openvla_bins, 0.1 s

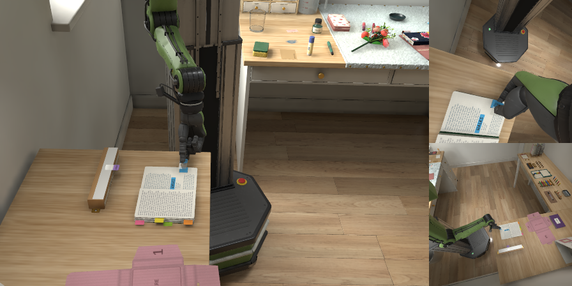R -85 45 1261, -17 96 -21, 27 25 93, 0, tips 15 37 124, 16 57 125, 7 45 63, -10 43 56. Base. Camera 827, 3 -80 -60

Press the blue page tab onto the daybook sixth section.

128 128 128 128 128 128 15 128 128 128 128 128 128 128 128 129 128 128 129 128 128 128
